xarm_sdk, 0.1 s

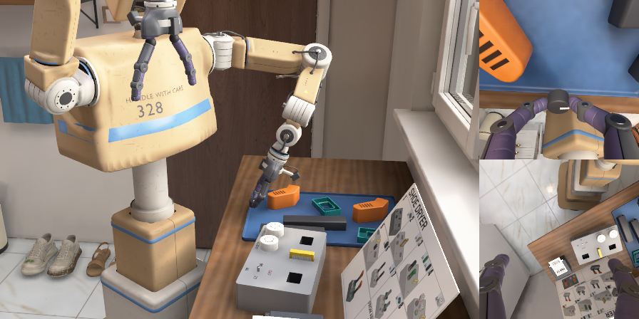R 341 -224 1364, 0 0 -100, 0 100 0, 126, tips 0 -74 146, 0 74 147. L 204 235 894, -32 -26 -91, 64 -77 0, 23, tips 0 19 145, 0 -20 146. Base. Camera 1117 -924 1626, -60 71 -38, 77 64 -1
right.set_servo_cartesian([341.3, -223.5, 1363.9, -180.0, 0.0, 180.0])
right.set_gripper_position(850)
right.move_thumb(0.0, -74.4, 146.1)
right.move_index(0.0, 73.6, 146.7)
left.set_servo_cartesian([203.8, 234.7, 893.6, -179.9, 24.3, 39.8])
left.set_gripper_position(153)
left.move_thumb(0.0, 18.9, 145.2)
left.move_index(0.0, -20.4, 145.7)
base.move(0.0, 0.0, 0.0)

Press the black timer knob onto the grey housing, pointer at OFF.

right.set_servo_cartesian([341.7, -224.1, 1363.7, -180.1, 0.0, 180.0])
left.set_servo_cartesian([233.0, 197.9, 922.2, -179.5, 23.0, 47.4])
left.set_gripper_position(54)
left.move_thumb(0.0, -7.3, 132.1)
left.move_index(0.0, 18.6, 124.7)
base.move(0.3, -0.1, 0.0)
